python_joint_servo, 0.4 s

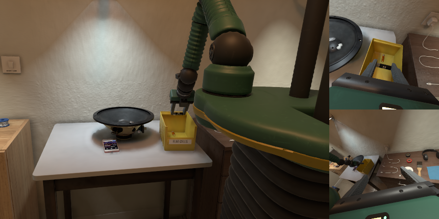R joints 64 12 -8 120 54 83 55, 347 -395 452, 66 53 -53, 53 -83 -16, 110. L joints -3 49 -8 119 -14 -28 15, 579 229 153, 62 0 -78, 1 -100 0, 49. Torso joints 736. Base. Camera -613 453 513, 95 -12 -28, -11 -99 5
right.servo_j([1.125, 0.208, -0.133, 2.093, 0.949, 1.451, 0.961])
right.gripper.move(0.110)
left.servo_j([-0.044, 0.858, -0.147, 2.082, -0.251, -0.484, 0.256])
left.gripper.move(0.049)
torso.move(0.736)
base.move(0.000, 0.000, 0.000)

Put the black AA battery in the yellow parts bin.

right.servo_j([1.124, 0.208, -0.132, 2.092, 0.949, 1.450, 0.963])
left.servo_j([-0.043, 0.914, -0.147, 2.047, -0.242, -0.505, 0.253])
left.gripper.move(0.039)
